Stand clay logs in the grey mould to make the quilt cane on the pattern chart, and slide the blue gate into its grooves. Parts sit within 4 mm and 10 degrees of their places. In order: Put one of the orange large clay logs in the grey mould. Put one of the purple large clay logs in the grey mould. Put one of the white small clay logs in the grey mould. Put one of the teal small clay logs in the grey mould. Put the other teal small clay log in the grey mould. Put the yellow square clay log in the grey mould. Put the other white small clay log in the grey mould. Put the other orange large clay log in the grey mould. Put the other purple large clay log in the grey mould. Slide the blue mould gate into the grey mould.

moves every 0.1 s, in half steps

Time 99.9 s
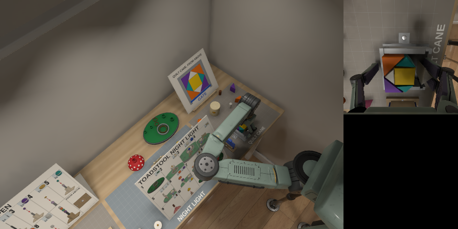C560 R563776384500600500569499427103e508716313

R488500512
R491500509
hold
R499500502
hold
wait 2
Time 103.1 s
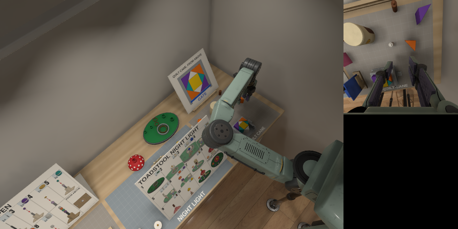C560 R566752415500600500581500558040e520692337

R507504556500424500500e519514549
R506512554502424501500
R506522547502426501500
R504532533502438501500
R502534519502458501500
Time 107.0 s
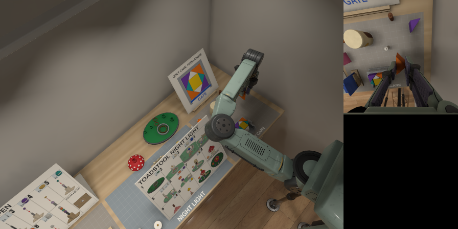C560 R568745419500600501586499551020e522692341

R501496432498582499500
R502500430498584499500
R502500430500582500500
R502502430500582500500
R502500430497582501500
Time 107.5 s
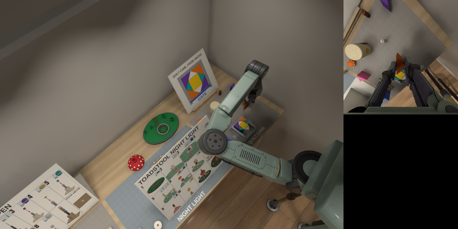C560 R569745402500600501598500481020e515698330

R503502428497584501500e484506450
R503500428498584499500e487502447
R502500430498582499500e489498444
R502500430498584499500e490500442
R502502430498584499500e493492439
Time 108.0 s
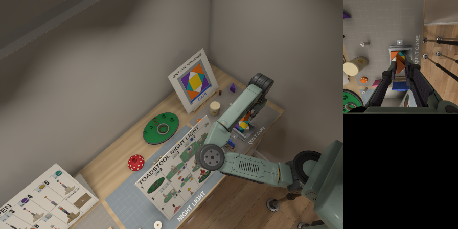C560 R569745384500600500559500419020e511700316

R503510433498584499500e492502441
R503522437498580499500e489528453
R502534454500566500500e490544471
R501538474500546500500e493524477
R502534487498524499500e501498485
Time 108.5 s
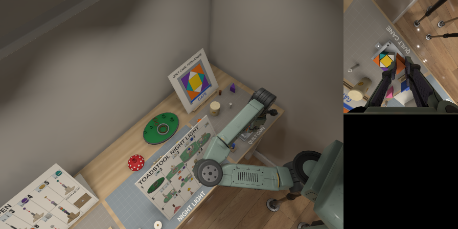C560 R569751370500600500501500400020e509705304

R501524494e504484486
R499512497500502500500
hold
hold
hold
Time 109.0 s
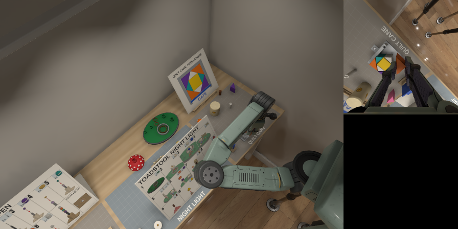C560 R569754369500600500497500400020e509703302

R499520502
R499540502
R500552500
R500552500
R500540500
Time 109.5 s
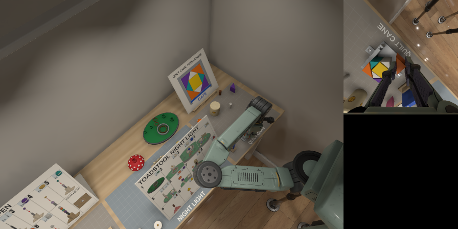C560 R569765369500600499497499400020e508708303

R500528500
hold
R500504500
hold
R500502500
R500500500
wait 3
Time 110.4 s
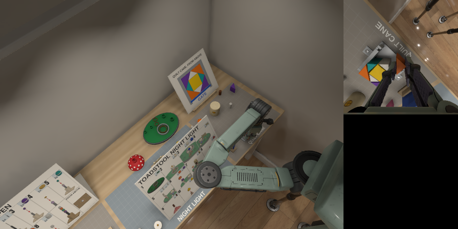C560 R569767369500600500497500400020e508709303

R500500500500500500510
R500500500500500500506
hold
hold
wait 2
R500486500500500500518
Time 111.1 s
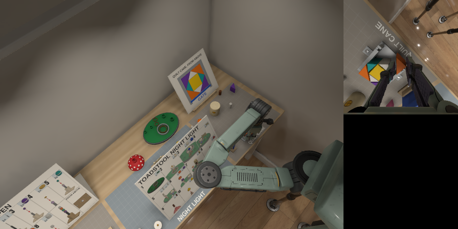C560 R569767369500600500497500400026e508709303

R499468502
R497452505
R497448516500498500500
R495450548500486500500
R491454584500470500500
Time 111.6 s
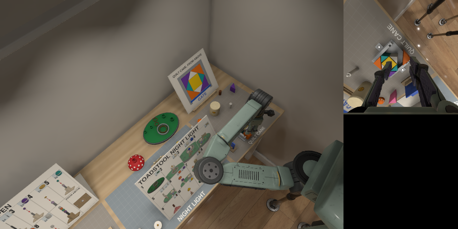C560 R568755376500600500503500400044e509703306

R489474608500448500500
R487490616500432500500
R486500619500422500500
R486500619502422501500
R487502620502420501500
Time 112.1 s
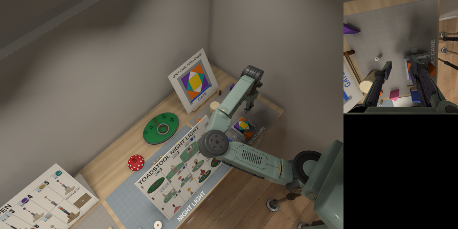C560 R565752406500600499560499420044e516695328

R486500622502420501500
R486502619502422501500
R486502617501422503500
R486504617501422503500
R485508615504424502500
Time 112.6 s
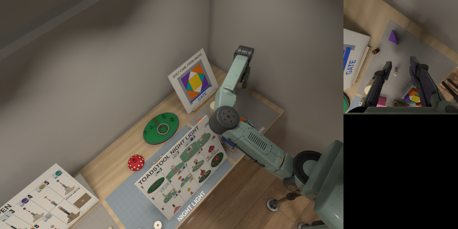C560 R562752437501600498598499478044e528693351

R488524596504438502500
R492538574504456502500
R495542544502476501500
R495536520
R497524505
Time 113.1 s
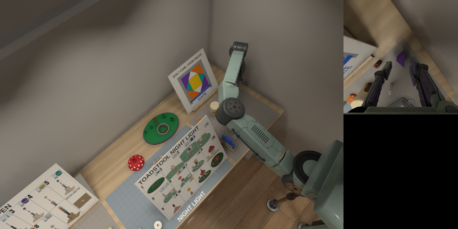C560 R561760450501600499600499505044e536698363

hold
hold
hold
R498520499500502500500
R498538499500504500500
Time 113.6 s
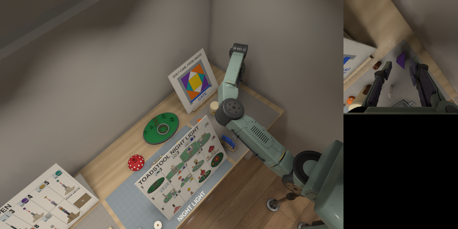C560 R561763450501600500600499504044e536699363

R500542500500504500500
R500530500
R501516498
R500506500
hold
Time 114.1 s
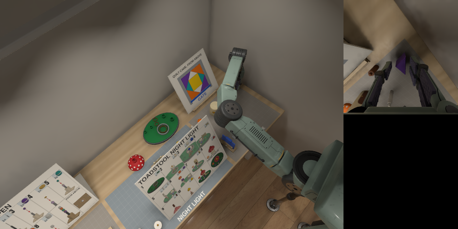C560 R561769450501600500600499503044e535702363

hold
R500500500500500500471
hold
hold
hold
hold
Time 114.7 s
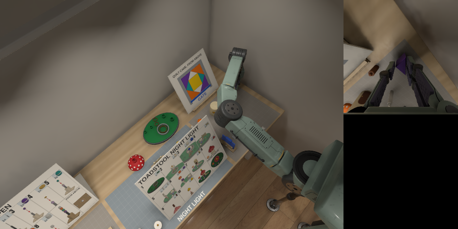C560 R561769450501600500600499503024e535702363

hold
hold
hold
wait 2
R500484500
R501468498500502500500
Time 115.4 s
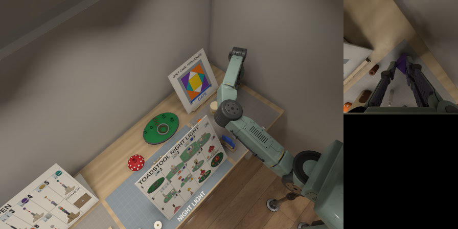C560 R561767450501600500600499503024e535702363

R502444496500516500500
R502432492500532500500
R502426486500554500500
R505430476500572500500
R511438463500582500500
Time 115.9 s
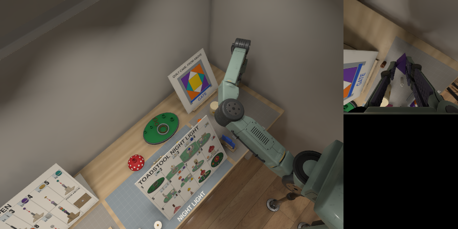C560 R562750446500600500592500461024e535695360

R515450450500584500500
R516472439499580502500
R517488431497582501500
R520498425498582499500
R519500427498580499500
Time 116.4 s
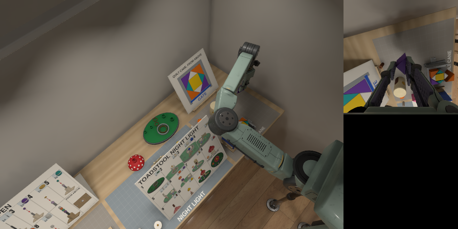C560 R566745429500600501542501409024e527693349

R519502427498580499500
R521502428498582499500
R522502426498584499500
R519500427498582499500
R519500427497582501500
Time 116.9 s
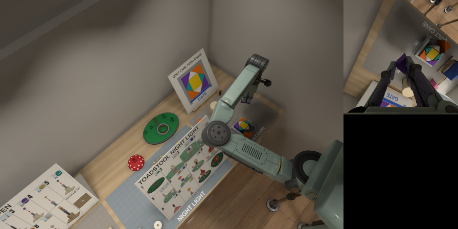C560 R571745410500600501470501405024e519696338

R518500429497580501500
R521502428498580499500
R519500427498582499500e486502460
R519500427498582499500e488496459
R521502428498580499500
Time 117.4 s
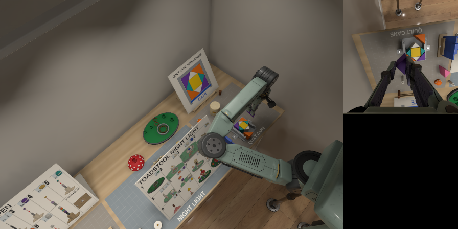C560 R575745392499600501414500449024e514699328

R520512430498582499500e488508461
R517522435497578501500e488506464
R514532447497566501500e490518475
R510538465498546499500e490534489
R503536484498524499500e492528494
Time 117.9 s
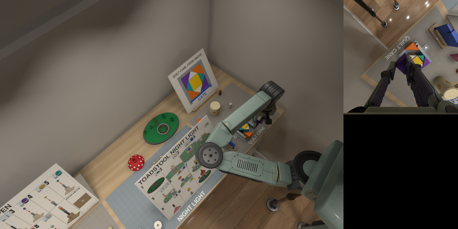C560 R579752378500600500400500502024e511704320

R503526495
R501512498500502500500
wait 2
R500500500
hold
R500506500
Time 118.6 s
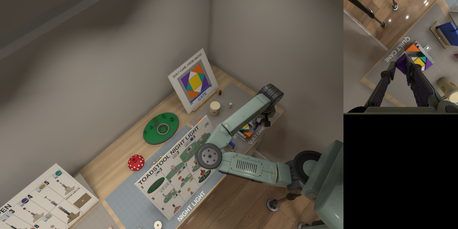C560 R579754378500600500400500504024e511706320

R498512499500498500500
R498522499
R500532500
R500544500
R500548500
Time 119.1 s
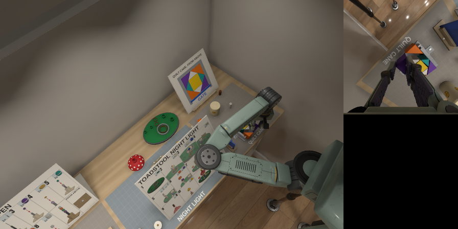C560 R579761378500600500400500503024e510709320

R500540500
R500526500
hold
hold
R500502500498500499510
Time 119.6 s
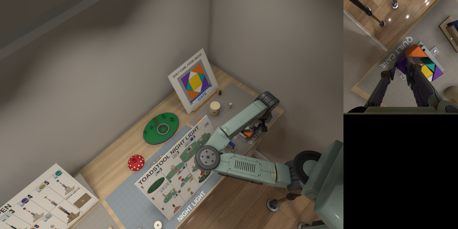C560 R579767378500600500400500503024e510712320

R500502500498500499506
R500502500
hold
R500498500
R500482500
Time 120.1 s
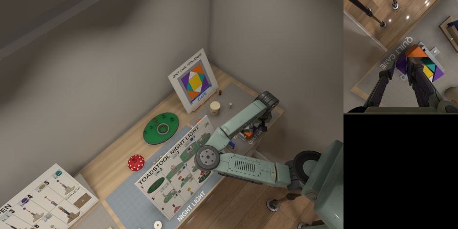C560 R579767378500600500400500503030e510712320

R500468500
R500474500
R500490500
hold
hold
R496500500500480500540
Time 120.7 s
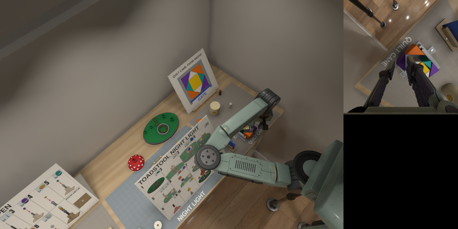C560 R579763378500600500400500503030e510710320

R492500503502458501540
R488500503502440501540
R487500505500428500540
R487500505500420500540
R487500505500420500540
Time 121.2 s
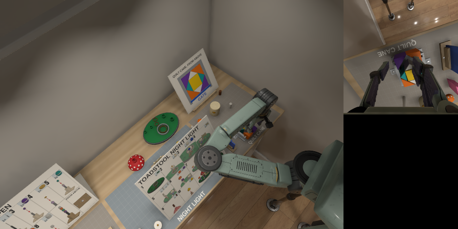C560 R576763379500600500412500452063e510706317

R486500502500420500540
R485500504500420500540
R485500504500420500534
R487500505500420500500
R487500505500420500500
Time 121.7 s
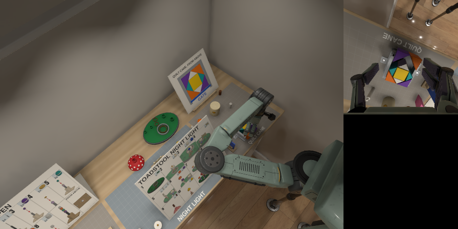C560 R572763380500600500466499406107e511699314

R487500505500422500500
R485500504500420500500
R485500504500420500500
R487500505500420500500e502486487
R488500503502422501500e497508492
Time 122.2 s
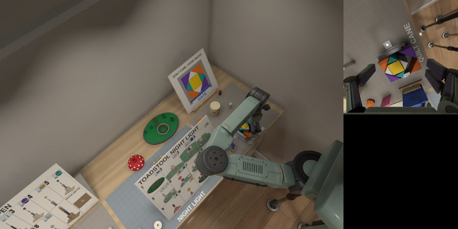C560 R569763381500600499535499406114e513693311

R488500503502432501500e496510494
R489500504500448500500
R494500504500468500500
hold
hold
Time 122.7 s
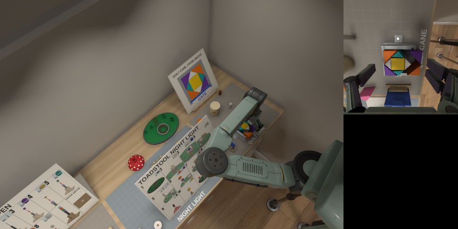C560 R567763382500600500569500427114e512694310

hold
R499528497
R499554497
R499566497
R500560500
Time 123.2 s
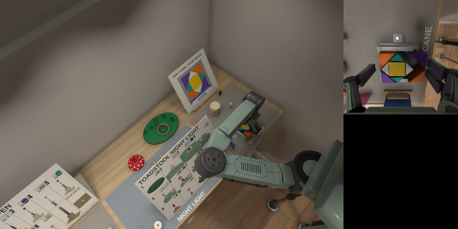C560 R566772381500600500569500427114e511697311

R498540499
R496520503
R491506509
R486502516
R480500519
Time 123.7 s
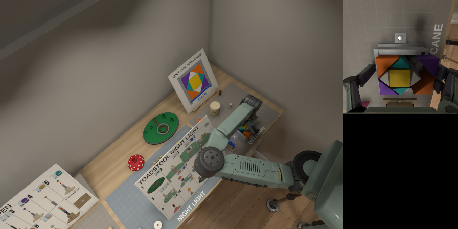C560 R565777383500600500568500427114e511700312

R479500521
R483500516
R490500511
R495500506
hold
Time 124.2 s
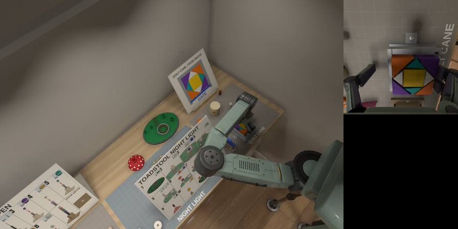C560 R561777387500600500568500427114e511701313

hold
hold
R502494496
R504486495
R504466495
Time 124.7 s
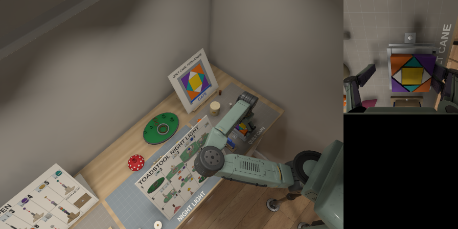C560 R562775386500600500568500427114e511700313

R503448499
R500438500
R500440500
R500462500
hold
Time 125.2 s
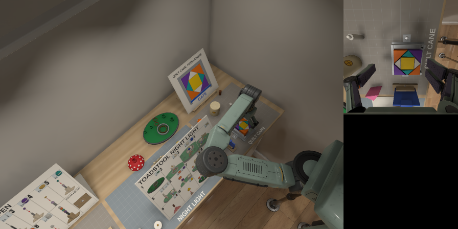C560 R562763386500600500568500427114e512694311

hold
hold
R500490500500500500460
R498478499500498500460
R495462496500486500460
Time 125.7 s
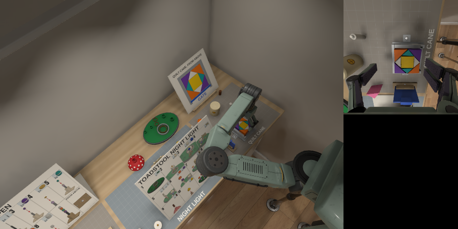C560 R562760386500600500569500428106e513693310

R494456490500472500460e501498485
R486460482500452500460e496508476
R478470472498436499460e499496460
R471482464498426499460e499500451
R471492459500426500460e496514447
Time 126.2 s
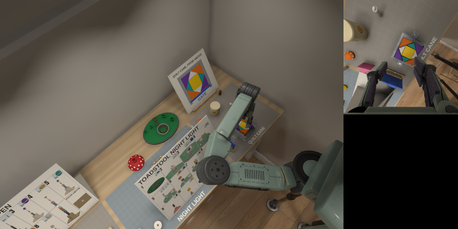C560 R557752380500600500595500470061e512692302

R469498459500426500460e501508443
R467498458500424500468
R467496458498426499500e514482438
R469496459500426500500e505510443
R467496458500426500500e506514445
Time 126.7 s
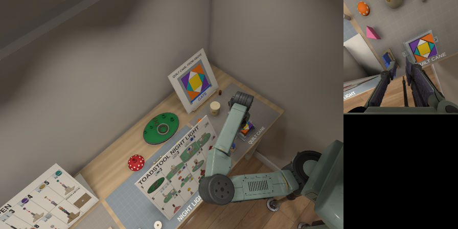C560 R548751369500600501593499535025e514692287

R469500459500428500500e514500442
R472502465498442499500
R478508472498458499500
R486512482498478499500
R493514492499492502500
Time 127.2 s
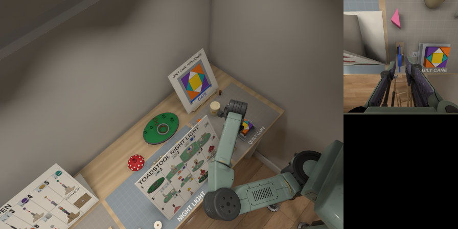C560 R543753362501600500573499568025e517692275

R499510497
hold
hold
hold
R498510499
R496520498
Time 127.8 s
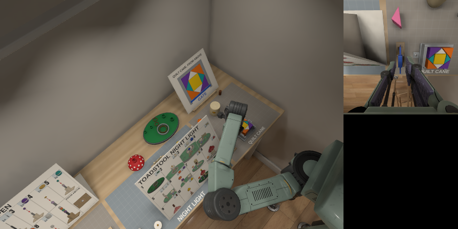C560 R542755361500600500573500568025e517693275

R496526498500498500500
R500526500
R500526500
R500522500
R500512500
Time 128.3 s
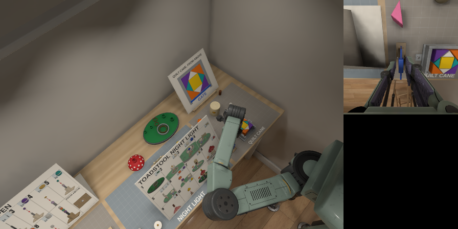C560 R542761361500600500573500569025e516695275

hold
hold
R500500500500500500482
hold
hold
hold
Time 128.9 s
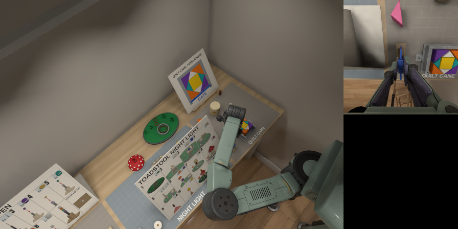C560 R542761361500600500573500569012e516695275

hold
hold
hold
hold
R500490500
R500478500
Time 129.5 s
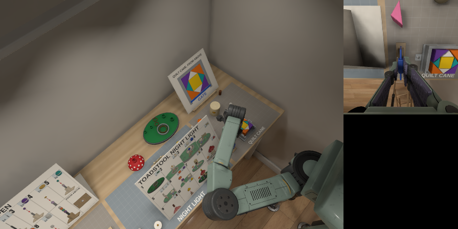C560 R542760361500600500573500569012e516695275

R500466500
R500458500
R500458500
R500462500501502498500
R504456502500514500500
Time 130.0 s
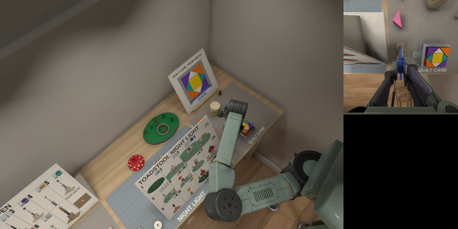C560 R542750361500600501573499568012e517691274

R509444504500530500500
R523446511498550499500
R535458519498564499500
R546478524500572500500
R555490528500576500500e475522566
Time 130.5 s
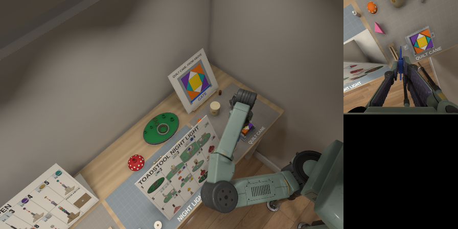C560 R550739365500600500597500523012e515691282

R560500528500576500500
R559502530500574500500
R559500530500574500500
R559502530501574498500
R556510527501572498500
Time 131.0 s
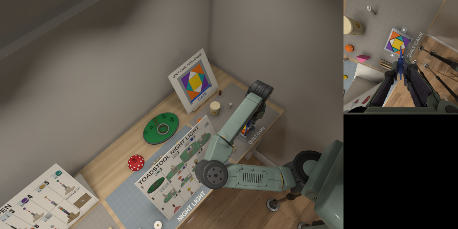C560 R566740373500600500591500458012e511695301

R549520523500570500500
R534532516500558500500
R520538509500542500500
R507534503501522498500
R502524501
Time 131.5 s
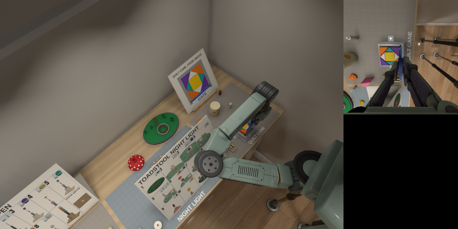C560 R572748376500600500568500427012e510702312

R500512500
hold
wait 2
R498506499
R498514499
R499524497
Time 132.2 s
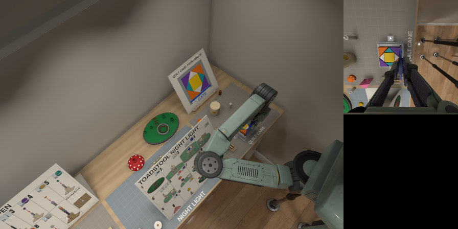C560 R572750376500600500568500427012e510704312

R499526497
R500518500
R500506500
hold
hold
hold
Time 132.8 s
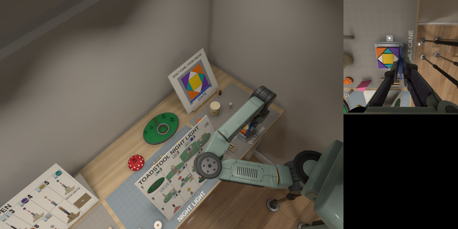C560 R572754375500600500568500427012e509706311

R500502500499498502500
R500504500
R500508500
R500510500
R500512500
